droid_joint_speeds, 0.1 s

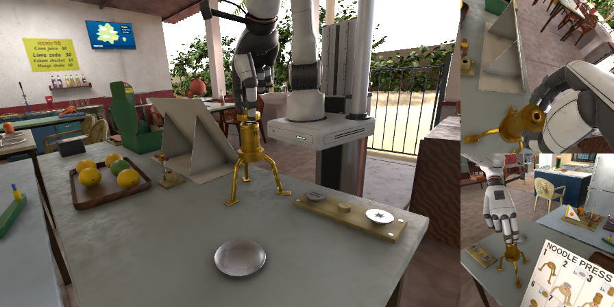R joints -38 21 92 -60 122 109, 474 217 1031, 0 1 -100, -34 -94 -1, 50, tips 22 29 176, 34 99 178, 9 100 177, -15 61 79, -31 60 72. Torso joints 516. Base. Camera 798 739 1115, -43 -85 -30, -88 47 -9

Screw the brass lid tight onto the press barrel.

[0.02, -0.02, 0.11, 0.08, -0.14, 0.10, 0.74, 0.000, 0.000, 0.000, 0.000, 0.000, 0.000, 0.000, 0.000, 0.000, 0.000, 0.000, 0.000, 0.000, 0.000, 0.000, 0.000, 0.000, 0.000, 0.00]
